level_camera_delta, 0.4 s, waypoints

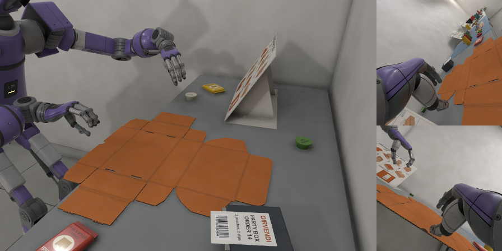R -313 428 789, 75 63 -20, 61 -78 -16, 44, tips 15 17 125, 21 76 125, 4 76 125, -12 77 122. L -44 331 966, 31 84 -45, -12 50 86, 45, tips 15 -17 125, 21 -76 126, 4 -77 125, -12 -77 122. Base. Camera 1336, 0 47 88, 100 0 0

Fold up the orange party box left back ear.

R505551498494500479499t500502500i500499500m500499500r500498500 L519528483500501500501t500500500i500500499m500500500r500500500 B500500500
